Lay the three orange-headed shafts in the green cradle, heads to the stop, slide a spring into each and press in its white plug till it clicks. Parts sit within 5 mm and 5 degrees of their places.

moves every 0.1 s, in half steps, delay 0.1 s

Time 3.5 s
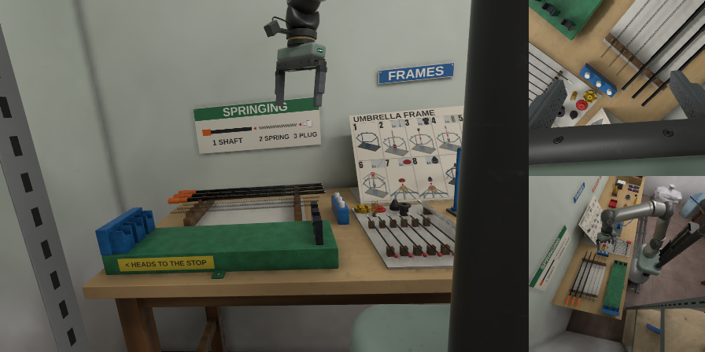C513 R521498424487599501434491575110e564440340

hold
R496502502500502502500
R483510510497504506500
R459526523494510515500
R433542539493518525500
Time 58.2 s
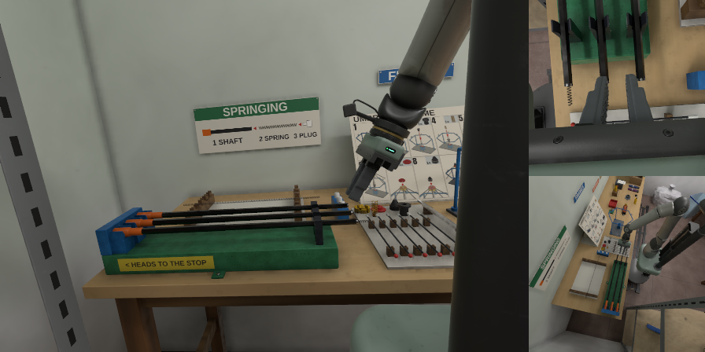C513 R536544394450586505510500600018e574435320

R401492571501500510500
R395496572503500510500e469514575
R393498574503500510500
R393498576503500510503
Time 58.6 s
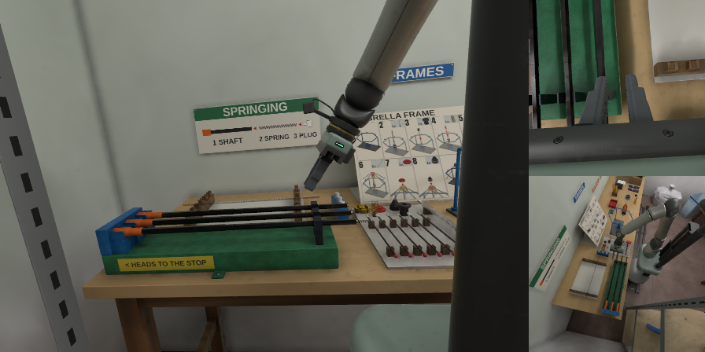C513 R516543408445583505509500600018e568438337

R394496576501502510500
R395496574501500510500
R395496574503500510500
R394496576503502510500
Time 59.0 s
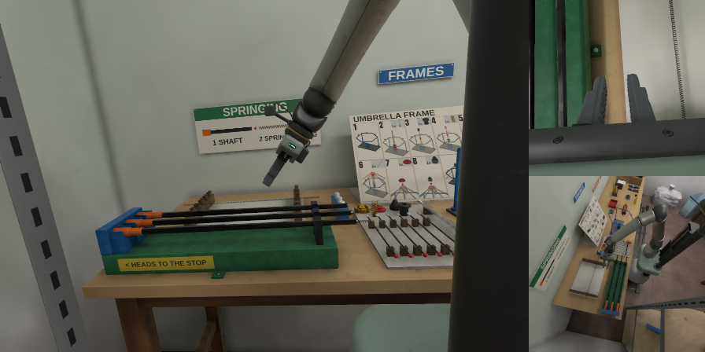C513 R493543424439579506509500600021e559445353

R393498574503502510500
R395498574503500510500
R403496571501500510500
R412496564501502510500
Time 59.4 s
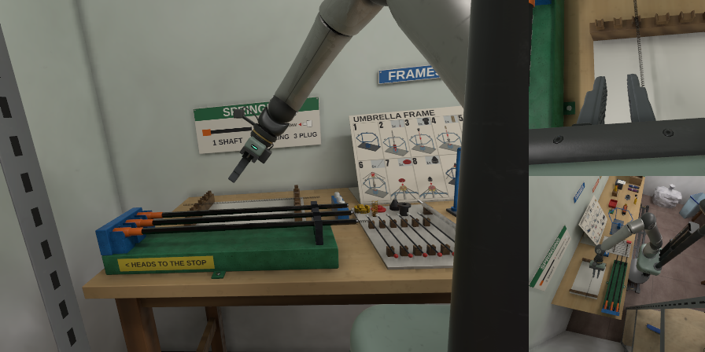C513 R468542442433574506509501600021e549457366

R436498547
R462500530504500504500
R484498514
R495500505
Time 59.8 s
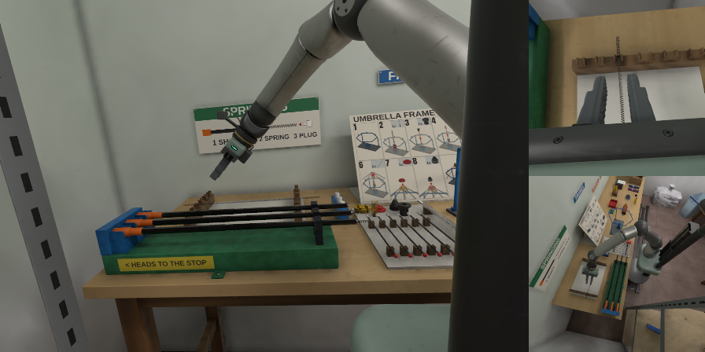C513 R460542447431572507509499600021e544463372

hold
hold
hold
R500512500
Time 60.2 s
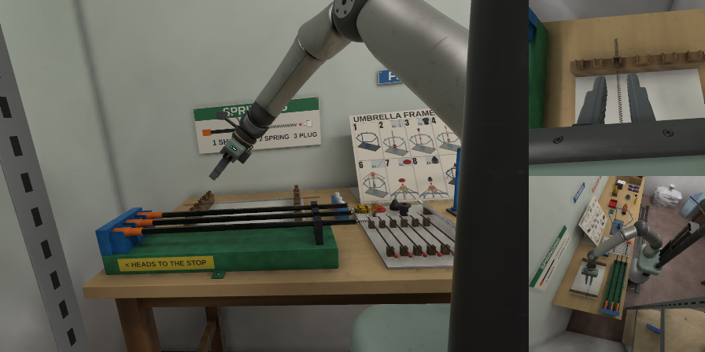C513 R460542447431572507510499600021e544463372

R500526500498502498500
R502550500498502496500
R502570498499500494500
R502576500499500494500
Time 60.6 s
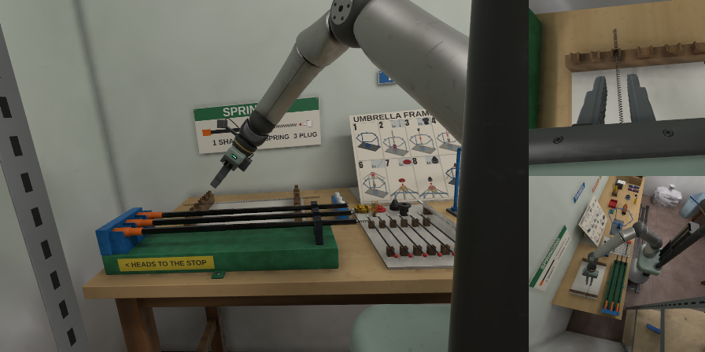C513 R460552447433574507510500599021e542467375

R500572500500500496500
R500554500
R502534500500500498500
R500514498
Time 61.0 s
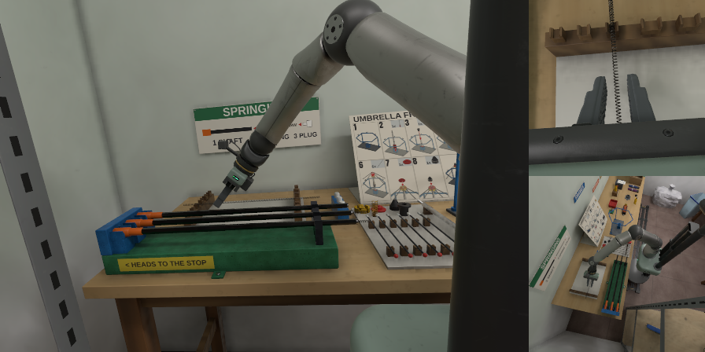C513 R461564447435575507510500599021e541472379

hold
hold
R500500500500500500479
hold
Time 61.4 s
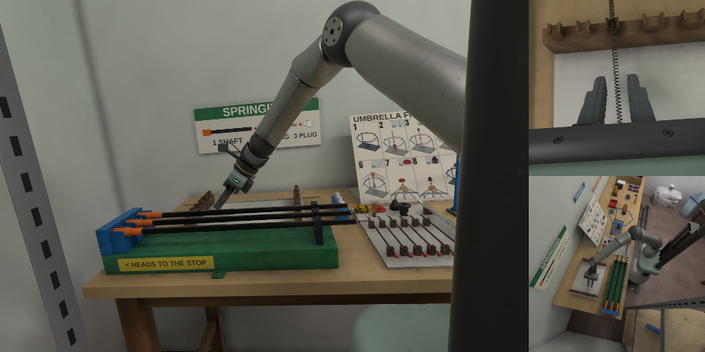C513 R461564447435576507510500599019e541472379

hold
hold
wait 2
R500484500
R500464500
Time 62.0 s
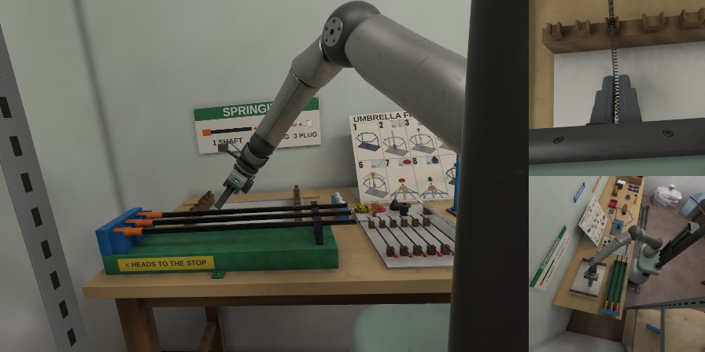C513 R461562447435576507510500599004e541471378

R504436498
R513418493
R541422481
R566444467
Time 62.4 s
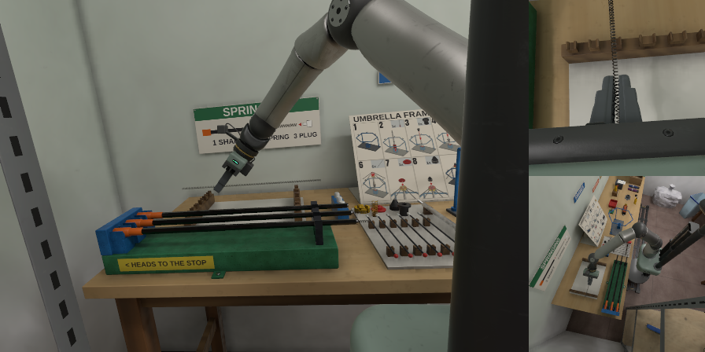C513 R467546444435576507511499599004e544463371

R591468458
R604488450
R611500446
R613502445
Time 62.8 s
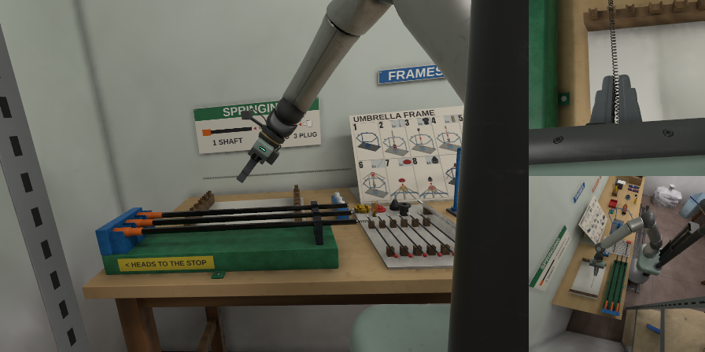C513 R486544435435575508511499599004e557451361

R613502445
R613502447
R611502446
R613500447
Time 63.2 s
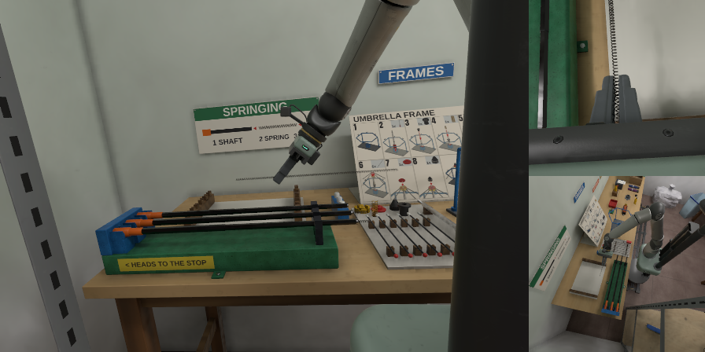C513 R514544421435575508511499599004e568443350

R613500445
R613502445
R613502447
R613502447
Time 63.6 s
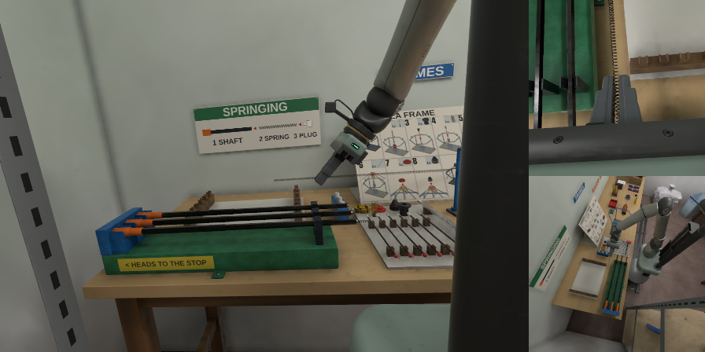C513 R538544409435575508511499599004e575439339

R613502447
R613502447
R609506448
R598514453
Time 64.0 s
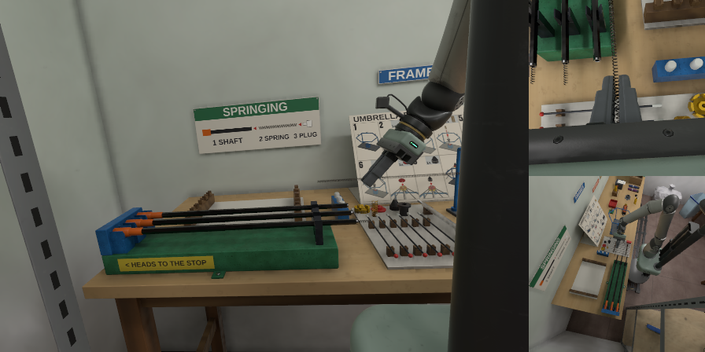C513 R559544399435575508511499599004e579437332

R570536468
R543556481
R519556492
R506540499
